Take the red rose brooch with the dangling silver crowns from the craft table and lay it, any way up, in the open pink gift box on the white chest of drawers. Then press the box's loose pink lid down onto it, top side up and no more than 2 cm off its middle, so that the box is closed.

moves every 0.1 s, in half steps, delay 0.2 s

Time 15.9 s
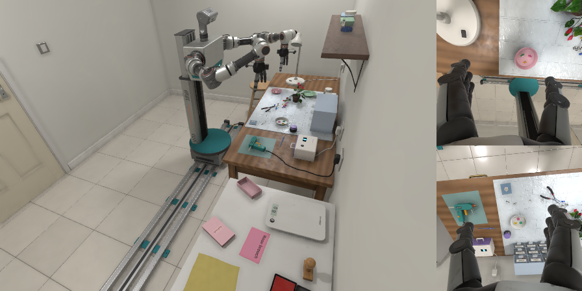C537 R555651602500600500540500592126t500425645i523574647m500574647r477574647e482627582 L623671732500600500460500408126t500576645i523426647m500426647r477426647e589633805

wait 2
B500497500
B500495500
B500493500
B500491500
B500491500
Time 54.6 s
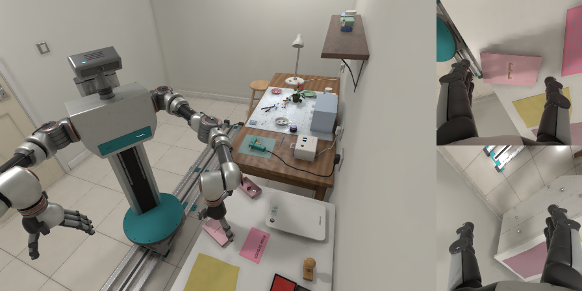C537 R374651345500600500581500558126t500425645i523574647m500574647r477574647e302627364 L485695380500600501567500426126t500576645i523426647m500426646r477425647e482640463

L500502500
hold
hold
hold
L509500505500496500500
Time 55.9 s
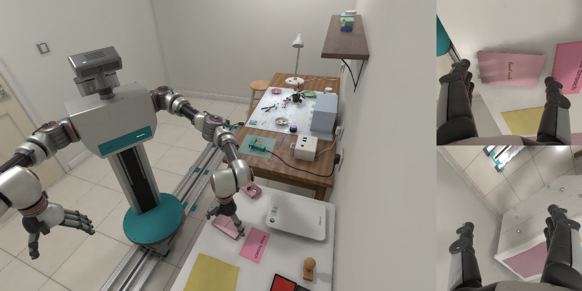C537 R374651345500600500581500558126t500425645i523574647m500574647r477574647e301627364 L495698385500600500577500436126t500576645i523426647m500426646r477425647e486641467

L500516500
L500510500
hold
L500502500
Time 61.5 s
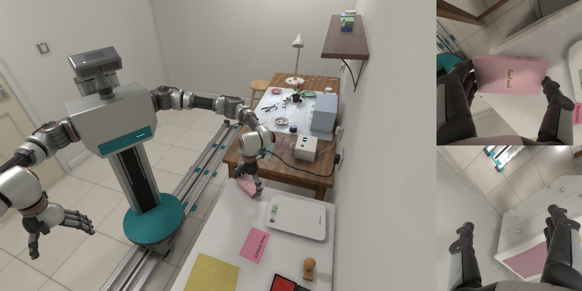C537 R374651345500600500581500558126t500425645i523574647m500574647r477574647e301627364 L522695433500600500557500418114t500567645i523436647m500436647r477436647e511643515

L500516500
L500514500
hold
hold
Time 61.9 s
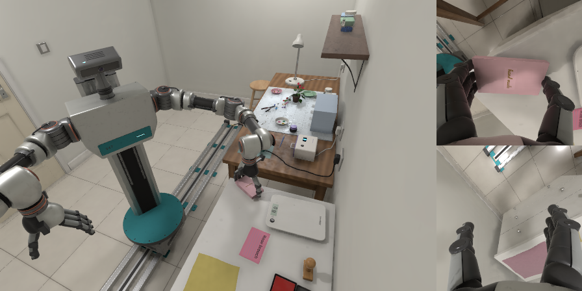C537 R374651345500600500581500558126t500425645i523574647m500574647r477574647e301627364 L522699433500600500557500418114t500567645i523436647m500436647r477436647e511644515

L500508500
hold
hold
L501506501t500488503i500509502m500507502r500509502
L501504501t500496501i500503501m500502501r500503501
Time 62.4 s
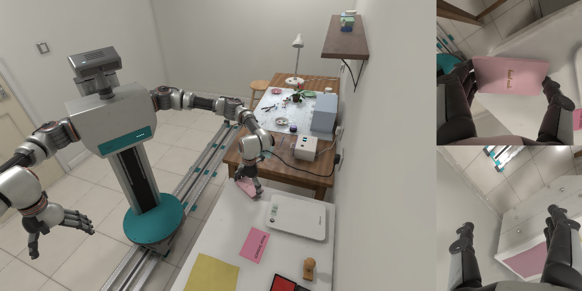C537 R374651345500600500581500558126t500425645i523574647m500574647r477574647e301627364 L522700433500600500557500418115t500568645i523436647m500436647r477436647e511644515

L500504500t500501500i500499500m500499500r500499500
L500502500t500501500i500498500m500499500r500499500
Lt500501500i500498500m500498500r500498500
L500498500t500502500i500498500m500497500r500497500
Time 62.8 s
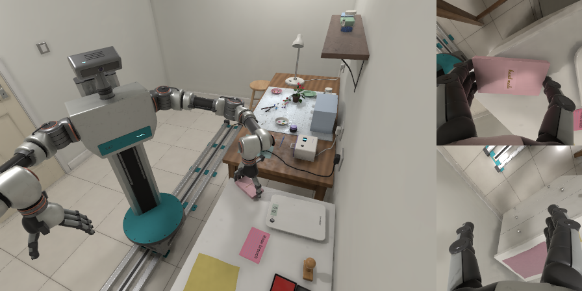C537 R374651345500600500581500558126t500425645i523574647m500574647r477574647e301627364 L522700433500600500557500418117t500569645i523435647m500435647r477435647e511644515

L500490500t500503501i500495500m500494500r500494500
L500480500t500505500i500494500m500494500r500494500
L500470500t500504500i500495500m500495500r500495500
L500462500
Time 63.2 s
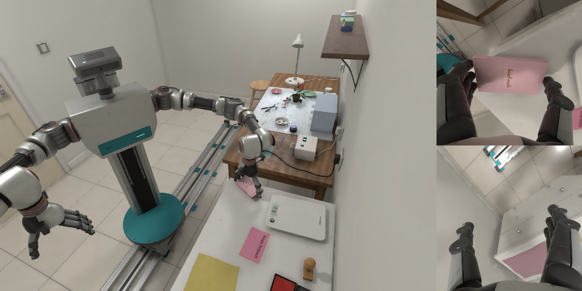C537 R374651345500600500581500558126t500425645i523574647m500574647r477574647e302627364 L522698433500600500557500418126t500573645i523430647m500429647r477430647e511644515

L500448500i500499500
L500436500
L500434500
L500438500
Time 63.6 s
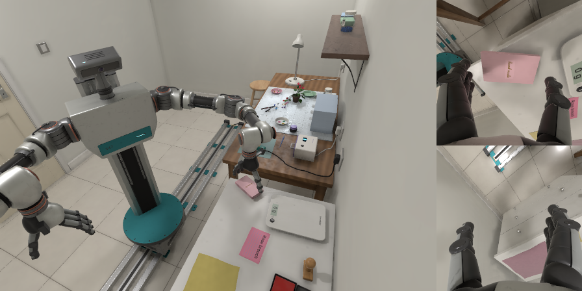C537 R374651345500600500581500558126t500425645i523574647m500574647r477574647e302627364 L522688433500600500557500418126t500576645i523426647m500426647r477426646e511640515

L500456500
L500474500
L501488499
hold
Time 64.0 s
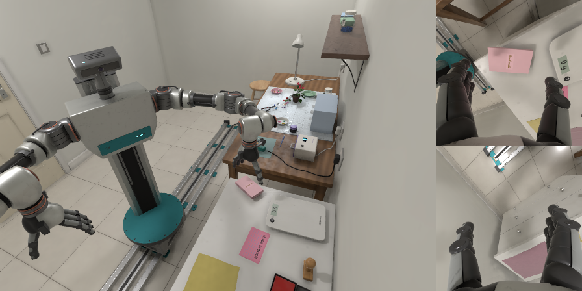C537 R374651345500600500581500558126t500425645i523574647m500574647r477574647e302627364 L522677433500600500557500418126t500576645i523426647m500426647r477426647e512635514

L500500500
hold
hold
hold
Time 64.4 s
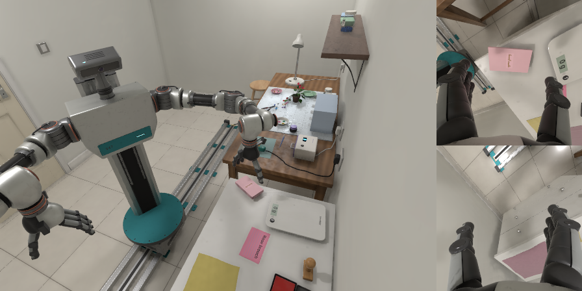C537 R374651345500600500581500558126t500425645i523574647m500574647r477574647e302627364 L522676433500600500557500418126t500576645i523426647m500426647r477426647e512634514

L500500500
hold
hold
hold
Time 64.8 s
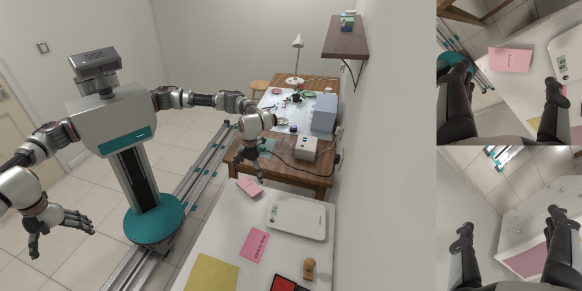C537 R374651345500600500581500558126t500425645i523574647m500574647r477574647e301627364 L522675433500600500557500418126t500576645i523426647m500426647r477426647e512634514

done
